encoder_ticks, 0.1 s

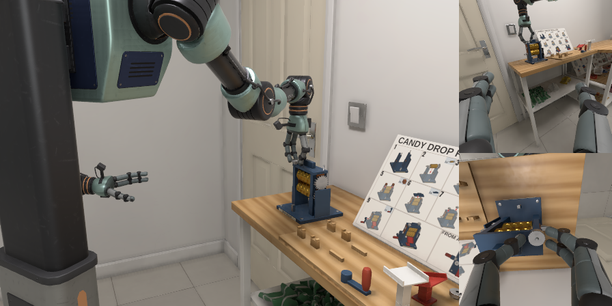R joints 48 -1 50 0 -98 -52, 646 -229 1020, 0 0 -100, 60 80 0, 31, tips 0 -25 146, 12 24 147, -12 24 146. L joints -12 24 64 -54 79 132, 373 226 931, 44 -90 -2, -88 -43 -19, 126, tips 0 75 145, 12 -74 147, -12 -74 147. Torso joints 886. Base. Camera -523 -693 1339, 83 51 -23, 52 -85 -2
2592,2039,2618,2044,933,1451,31,0,-25,146,12,24,147,-12,24,146,1909,2321,2771,1438,2945,3552,126,0,75,145,12,-74,147,-12,-74,147,886,0,0,2048

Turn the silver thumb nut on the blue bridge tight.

2594,2039,2615,2044,934,1451,30,0,-23,146,12,22,147,-12,22,146,1909,2321,2771,1438,2945,3552,126,0,75,145,12,-74,147,-12,-74,147,886,0,0,2048
